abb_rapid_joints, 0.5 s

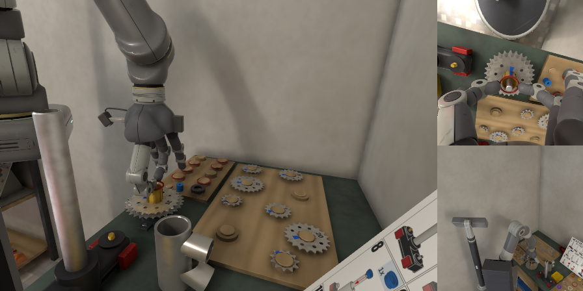R joints 77 15 41 138 -28 36 -87, 339 -217 81, 0 0 -100, 55 84 0, 32, tips 0 -30 158, 30 111 168, 0 26 160, -30 110 168. Torso joints 722. Camera 259 -678 320, 43 85 -31, 90 -44 4
MoveAbsJ [77.0,14.9,40.7,138.3,-27.7,36.4,-87.4], vmax, fine, tool0;
g_MoveTo 32.4;
Set_thumb [0.0,-30.1,158.1];
Set_index [30.3,110.7,167.8];
Set_middle [0.0,25.5,159.8];
Set_ring [-30.3,110.2,167.5];
Set_torso [721.5];

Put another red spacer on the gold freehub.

MoveAbsJ [77.6,15.4,40.7,138.5,-27.4,35.6,-87.9], vmax, fine, tool0;
g_MoveTo 17.5;
Set_thumb [0.0,-28.1,157.3];
Set_index [30.3,111.0,167.6];
Set_middle [0.0,23.4,159.0];
Set_ring [-30.3,110.3,167.4];
